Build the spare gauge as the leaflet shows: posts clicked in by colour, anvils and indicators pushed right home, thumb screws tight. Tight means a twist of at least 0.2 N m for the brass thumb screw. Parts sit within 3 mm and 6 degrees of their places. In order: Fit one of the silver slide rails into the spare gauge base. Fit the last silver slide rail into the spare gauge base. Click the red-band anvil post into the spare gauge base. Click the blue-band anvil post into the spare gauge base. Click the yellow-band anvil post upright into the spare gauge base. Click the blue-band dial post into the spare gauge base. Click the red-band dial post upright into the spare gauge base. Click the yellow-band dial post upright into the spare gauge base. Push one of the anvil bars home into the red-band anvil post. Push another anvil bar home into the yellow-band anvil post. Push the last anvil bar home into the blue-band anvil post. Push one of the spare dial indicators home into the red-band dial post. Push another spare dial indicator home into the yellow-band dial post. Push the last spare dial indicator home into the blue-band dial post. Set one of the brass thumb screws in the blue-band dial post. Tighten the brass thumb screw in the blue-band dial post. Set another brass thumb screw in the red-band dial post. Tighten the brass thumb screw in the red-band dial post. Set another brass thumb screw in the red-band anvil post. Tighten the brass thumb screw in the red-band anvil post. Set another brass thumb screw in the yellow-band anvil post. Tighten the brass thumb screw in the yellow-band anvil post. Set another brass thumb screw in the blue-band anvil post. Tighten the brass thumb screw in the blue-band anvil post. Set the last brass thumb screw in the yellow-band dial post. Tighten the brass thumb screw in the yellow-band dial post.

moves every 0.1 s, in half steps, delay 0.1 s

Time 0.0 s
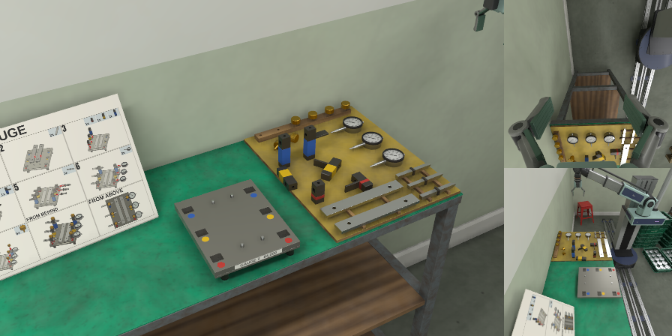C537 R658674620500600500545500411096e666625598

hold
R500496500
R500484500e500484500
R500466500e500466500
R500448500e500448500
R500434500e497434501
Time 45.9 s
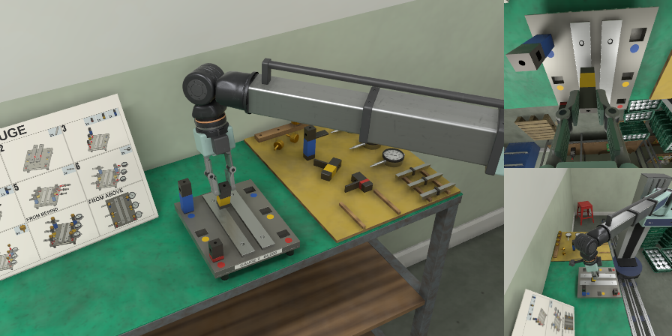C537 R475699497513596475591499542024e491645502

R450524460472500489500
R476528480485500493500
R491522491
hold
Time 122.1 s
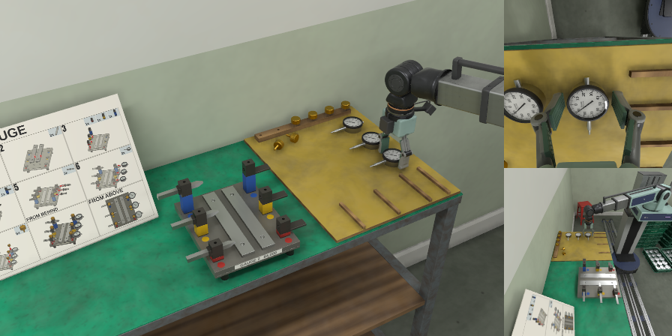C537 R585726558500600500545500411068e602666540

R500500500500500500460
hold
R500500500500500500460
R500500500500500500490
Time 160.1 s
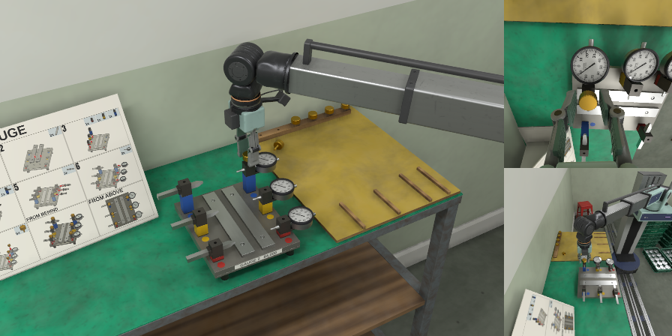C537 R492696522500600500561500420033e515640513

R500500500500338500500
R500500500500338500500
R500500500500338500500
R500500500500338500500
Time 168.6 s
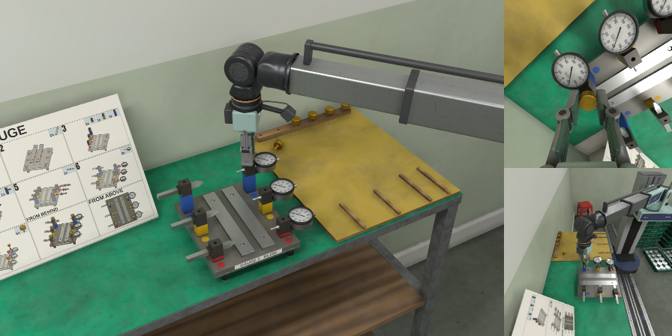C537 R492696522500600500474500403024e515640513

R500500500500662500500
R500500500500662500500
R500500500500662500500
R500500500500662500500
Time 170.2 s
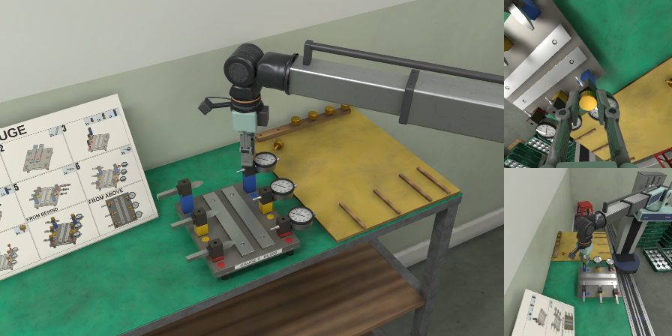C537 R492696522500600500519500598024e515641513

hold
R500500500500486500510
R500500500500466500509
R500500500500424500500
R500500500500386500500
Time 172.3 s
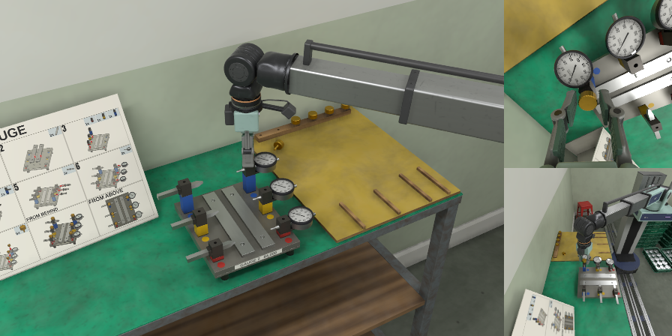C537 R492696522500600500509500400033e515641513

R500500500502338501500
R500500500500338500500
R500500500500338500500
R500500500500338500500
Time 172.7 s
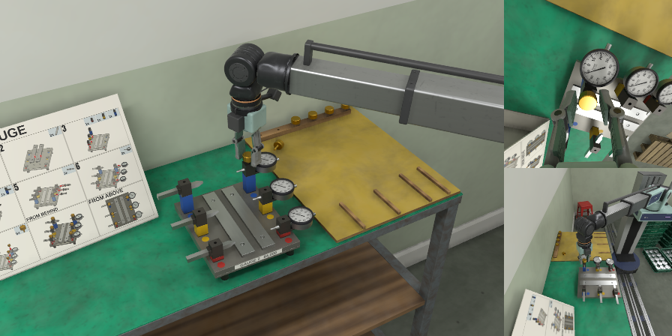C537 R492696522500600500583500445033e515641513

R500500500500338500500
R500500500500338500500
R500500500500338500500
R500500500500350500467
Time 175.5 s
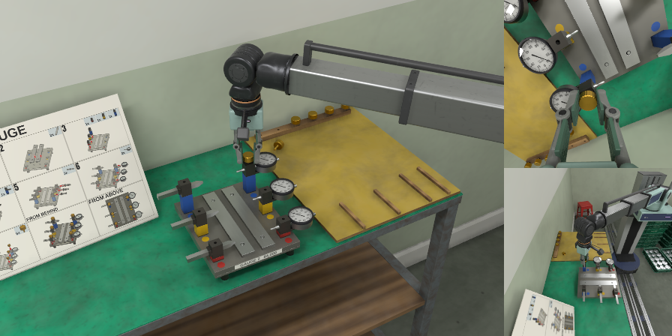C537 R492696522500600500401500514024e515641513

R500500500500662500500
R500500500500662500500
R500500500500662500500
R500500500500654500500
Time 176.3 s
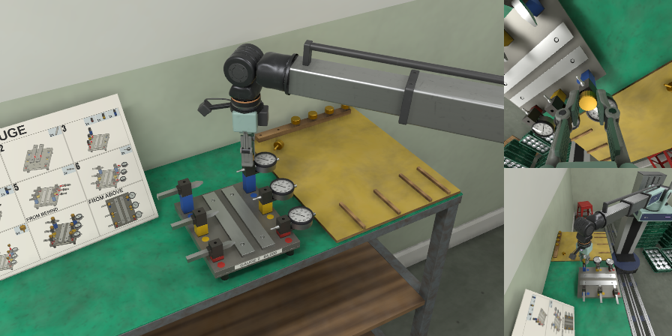C537 R492697522500600500516500599024e515641513

hold
hold
R500500500500488500510
R500500500500468500509
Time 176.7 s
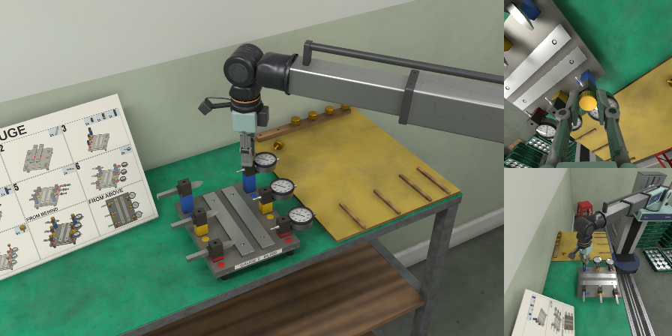C537 R492697522500600500519500598024e515641513

R500500500500426500500
R500500500500388500500
R500500500500360500500
R500500500500348500500
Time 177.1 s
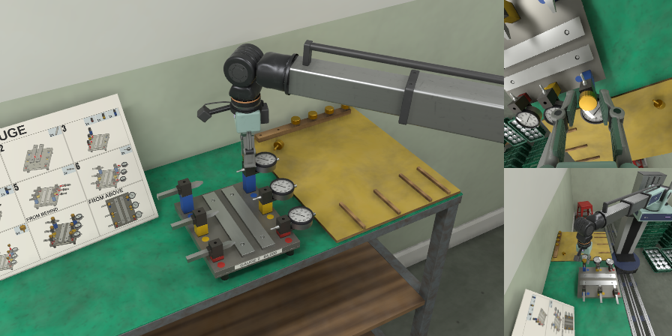C537 R492697522500600500478500598033e515641513

R500500500500344500500
R500500500500342500500
R500500500500342500500
R500500500500342500500
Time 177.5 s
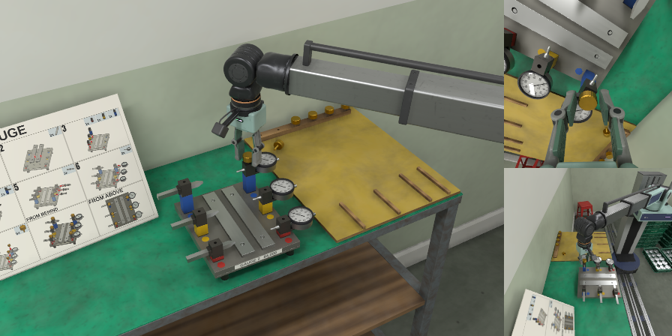C537 R492697522500600500412500547033e515641513

R500500500500342500500
R500500500500342500500
R500500500500342500500
R500500500500342500500
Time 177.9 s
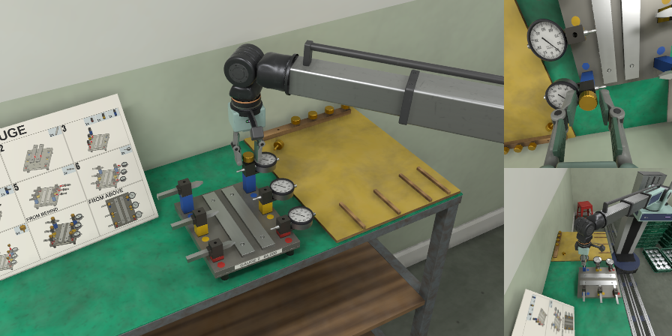C537 R492697522500600500407500463033e515641513

R500500500500342500500
R500500500500342500500
R500500500500342500500
R500500500500342500500
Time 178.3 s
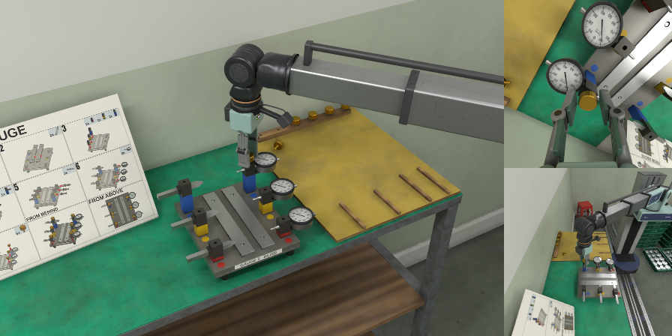C537 R492697522500600500469500405033e515641513

R500500500500342500500
R500500500500342500500
R500500500500342500500
R500500500500352500467
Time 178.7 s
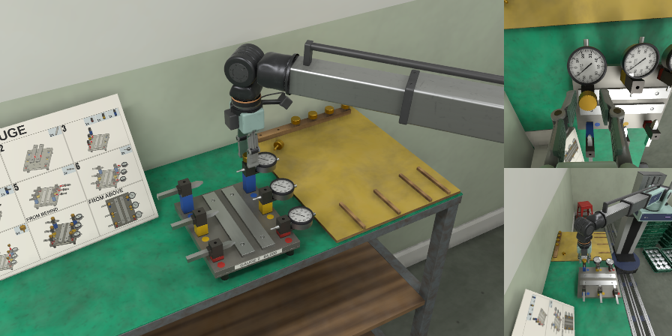C537 R492697522500600500553500415033e515641513

R500500500500404500500
R500500500500470500500
R500500500500548500500
R500500500500604500500
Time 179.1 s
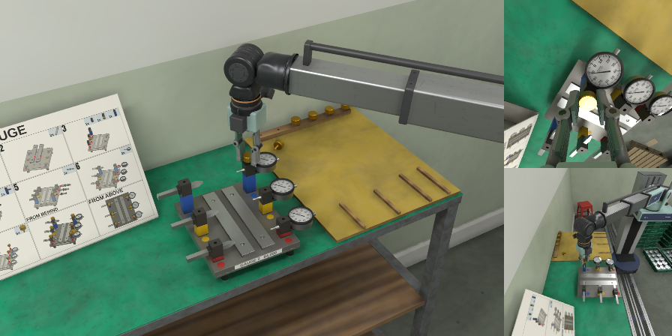C537 R492697522500600500586500450024e515641513

R500500500500640500500
R500500500500654500500
R500500500501656498500
R500500500501658498500
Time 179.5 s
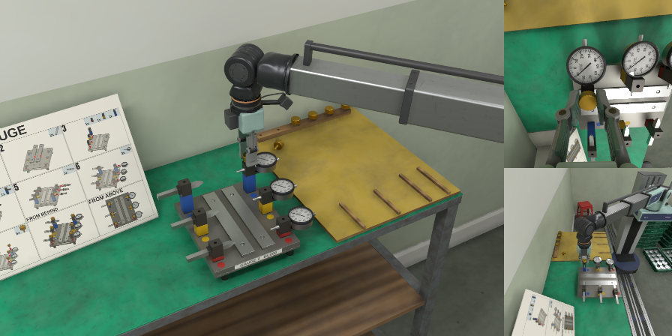C537 R492697522500600500531500405024e515641513

R500500500500658500500
R500500500500658500500
R500500500500658500500
R500500500500658500500
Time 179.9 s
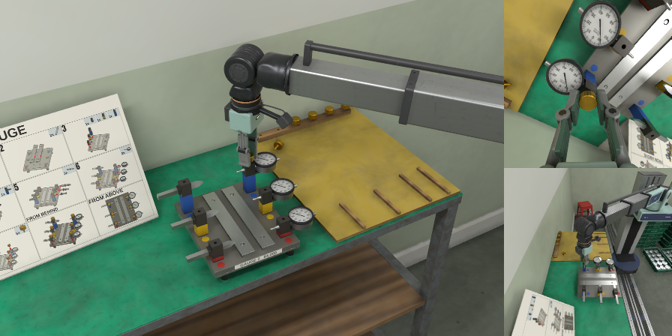C537 R492697522500600500447500415024e515641513

R500500500500658500500
R500500500500658500500
R500500500500658500500
R500500500500650500500
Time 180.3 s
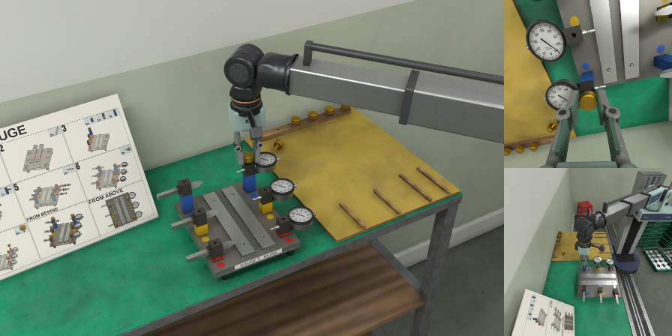C537 R492697522500600500401500486024e515641513

R500500500500612500500
hold
hold
hold
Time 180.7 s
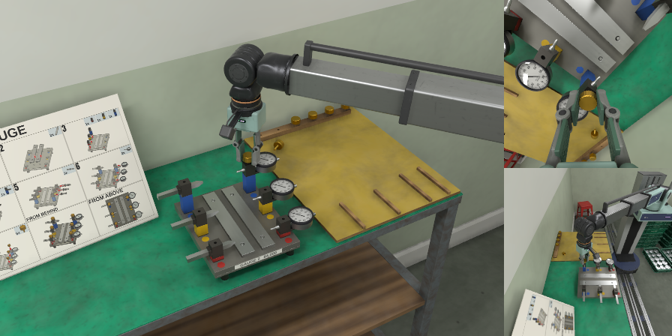C537 R492697522500600500409500541024e515641513

hold
hold
R500500500500504500512
hold
hold
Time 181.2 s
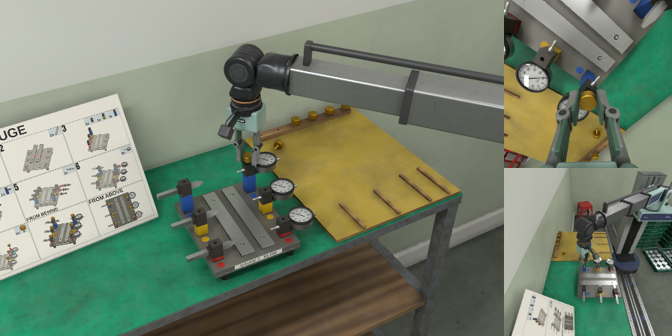C537 R492697522500600500410500543024e515641513

hold
hold
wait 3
R501476503
R504456511
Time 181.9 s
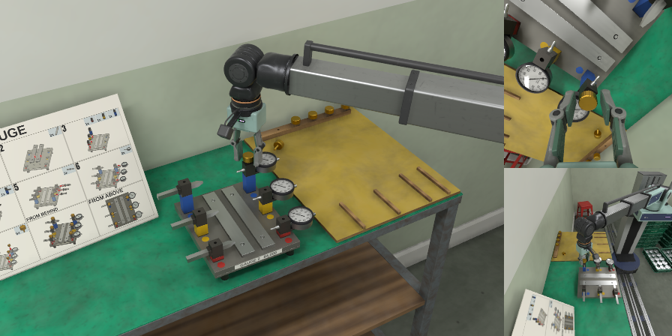C537 R492697522500600500410500544036e515641513

R517452545497500501500
R531468582495500502500
R543486618494502504500
R550494637492502503500
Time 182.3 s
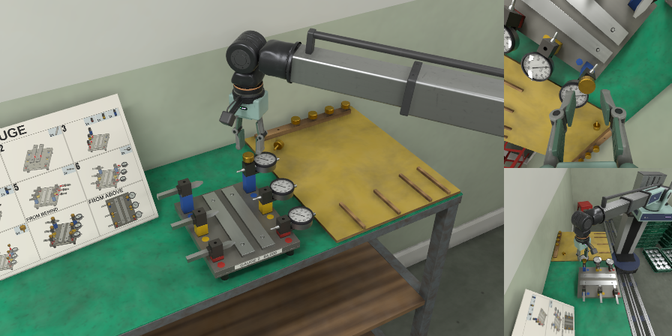C537 R494690527500600499410500544036e517635518

R553498645492502503500
R554502647491502505500
R554514647491502505500
R553530640491504505500
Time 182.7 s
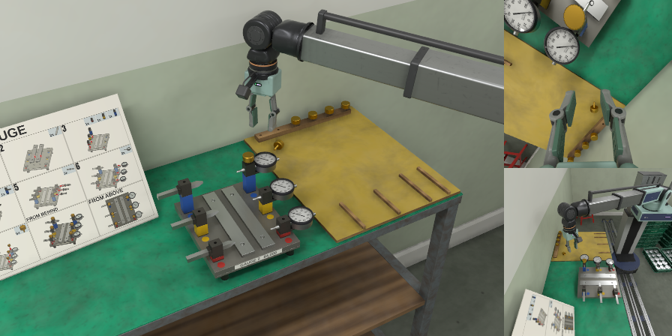C537 R502690549498600495411500545036e525635540

R547560624492504503500
R539588603494502504500
R527604571494502504500
R516604542
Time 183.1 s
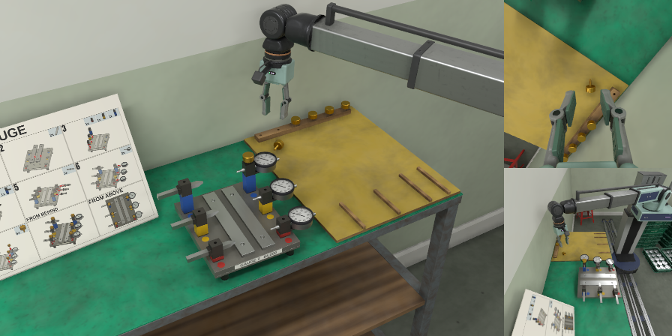C537 R509697570495599490412500547036e532642561

R507590519
R503570508
R501544503
R502524501
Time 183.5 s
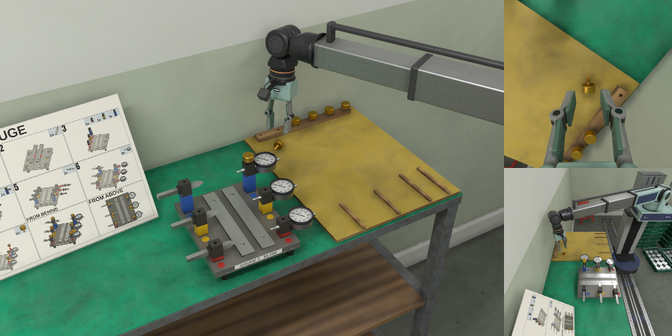C537 R511713576494599488412500547036e535655567

hold
R500504500
hold
hold
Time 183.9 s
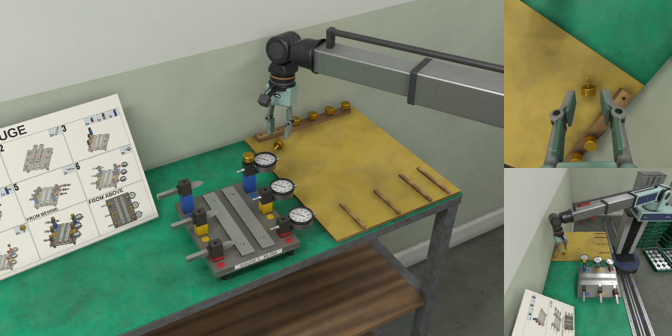C537 R512716576494599488412500547036e535658567

R500520500
R500538500
R500556500
R500558500
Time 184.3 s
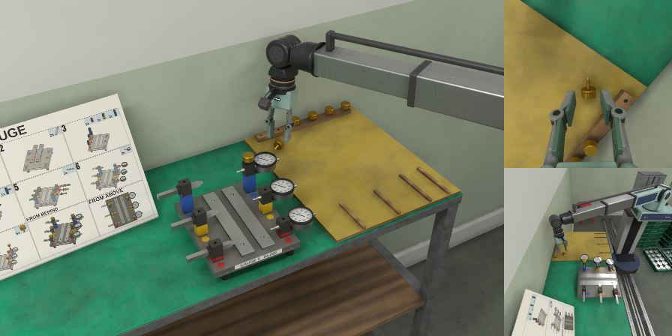C537 R511719576494599488412500547036e535660567

R500544500
hold
hold
R500502500500500500464
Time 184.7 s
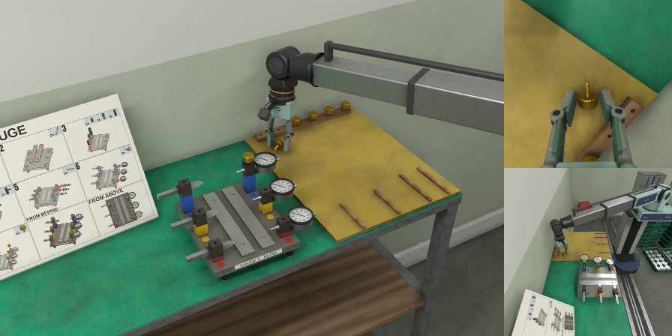C537 R511726576494599488412500547036e535667567

hold
hold
hold
hold
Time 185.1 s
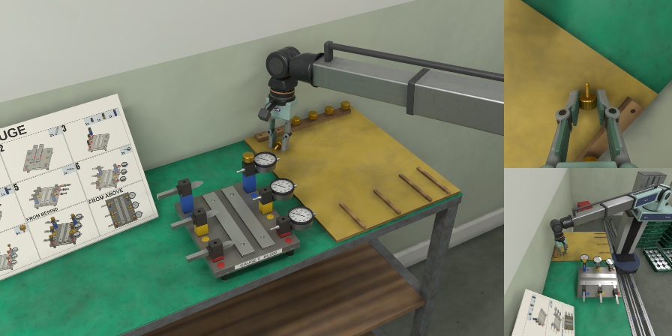C537 R511726576494599488412500547024e535667567

hold
R500472500499498502500
R501440498499492506500
R500398491500474520500
R502372477501452536500
R504366443505430553500
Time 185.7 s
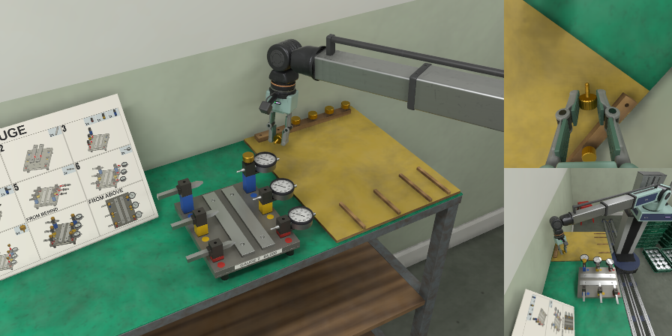C537 R511719576491599488410497544024e536661567

R507376407512416565500
R511408369521406575500
R515444346531402582500
R516472334542402587500
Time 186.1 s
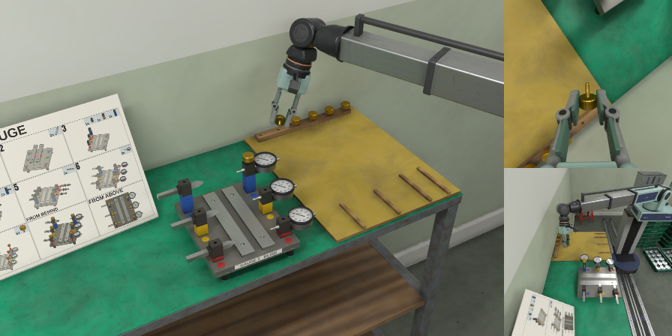C537 R512699563466593483406466503024e551647558

R516486329551406591500
R515492331559414593500
R513494335566422591500
R507494343570434589500
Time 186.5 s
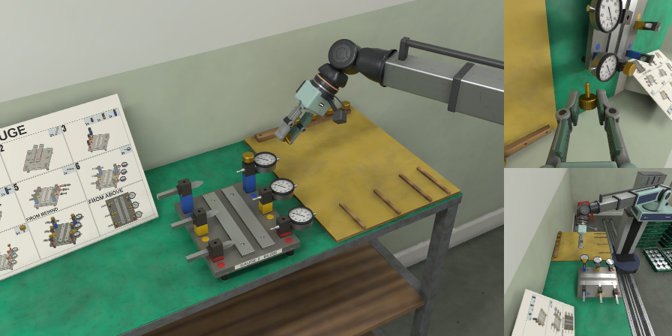C537 R514695537435573478445435447024e571653535

R501496347571444585500
R494498353569454580500
R487500354569464575500
R481502358567472570500
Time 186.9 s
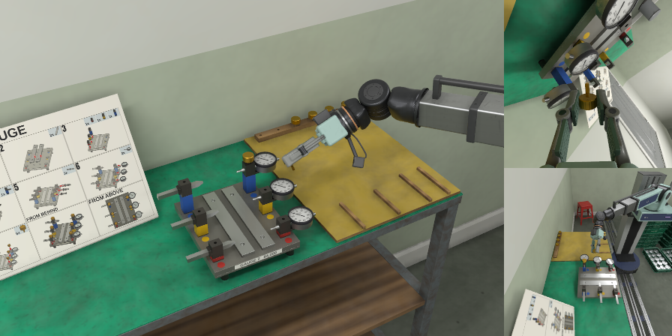C537 R515694511415545474499449414024e585665513

R478516365563480564500
R480530383555486553500
R486544419540492538500
R494548455524494524500
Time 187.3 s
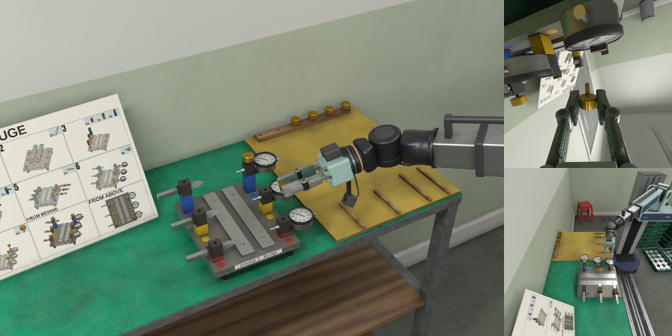C537 R512696489406521474523486404024e587678494

R498538481512496512500
R500526496506498505500
hold
hold
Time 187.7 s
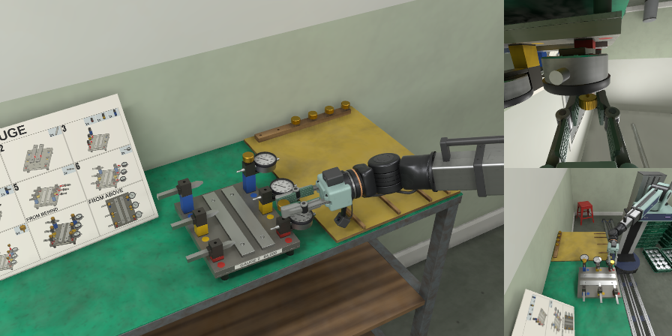C537 R511702484404513474526499404024e587687490

hold
R500502500
R500508500
R501514498
R501520498
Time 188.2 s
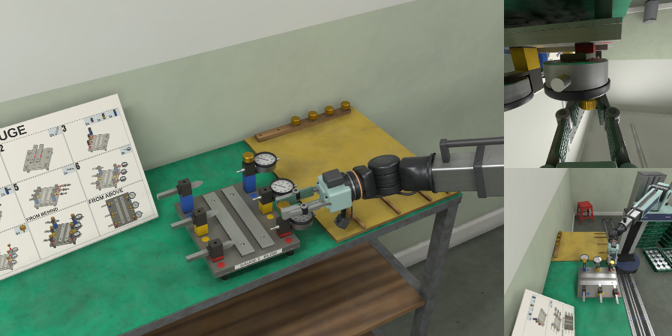C537 R511703484404514474526500404024e587687489

R501520498
R500518500
R500514500
hold
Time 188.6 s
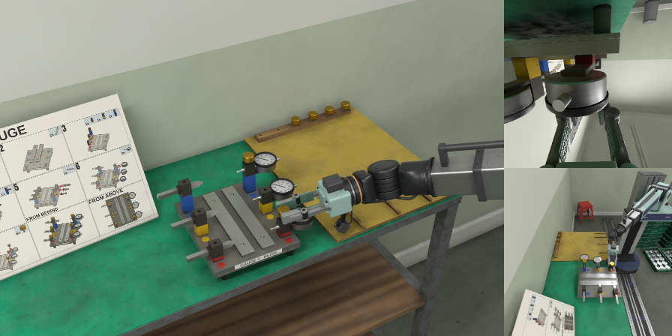C537 R511706484404514474526500404024e587690489

hold
hold
R500506500500500500510
hold
hold
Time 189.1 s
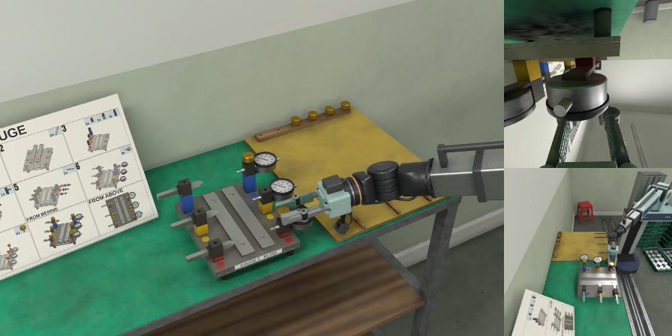C537 R511706484404513474526500404024e587691489

hold
hold
hold
R500498500501500492500
R501498498506500476500
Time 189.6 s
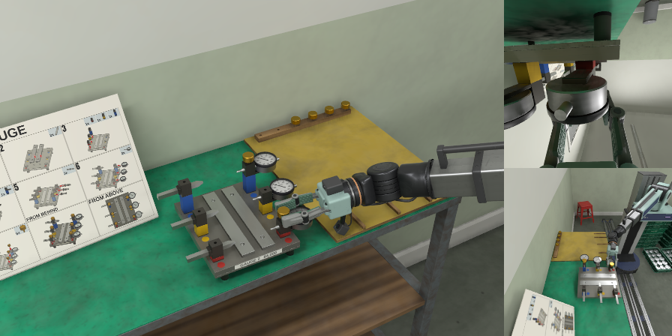C537 R511707484404513474526500404034e587691489

R501496498510500463500
R500494500513500453500
R502494501513500451500
R501496503514500449500
